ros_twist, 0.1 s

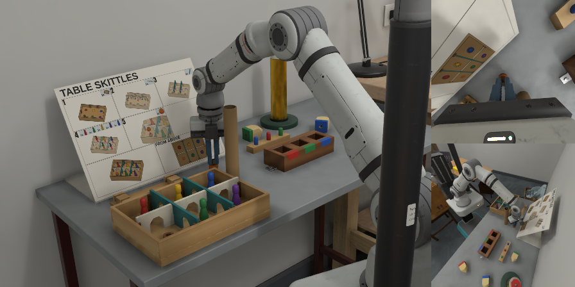R 682 132 32, 1 0 -100, -36 -93 -1, 7. Camera -613 614 641, 87 -33 -38, -37 -93 -5

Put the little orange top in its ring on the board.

twist: {linear: {x: 0.002, y: 0.000, z: 0.107}, angular: {x: 0.00, y: 0.00, z: 0.00}}
gripper: {position: 0.000}
